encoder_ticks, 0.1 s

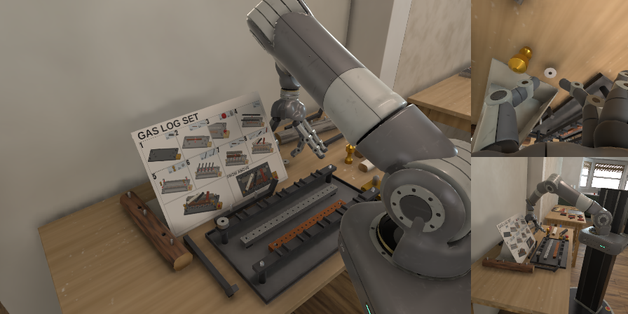R joints 54 58 -46 84 23 81 73, 167 -583 67, 8 16 -98, -89 45 0, 37, tips 0 -31 176, 30 123 158, 0 29 178, -30 125 157. Torso joints 756. Base. Camera 347 351 644, -1 -84 -54, -100 5 -6
2658,2706,1530,3001,2315,2966,2876,37,0,-31,176,30,123,158,0,29,178,-30,125,157,756,0,0,2048

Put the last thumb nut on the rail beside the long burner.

2658,2709,1531,3002,2319,2962,2876,37,0,-31,176,30,125,157,0,29,178,-30,125,157,756,0,0,2048
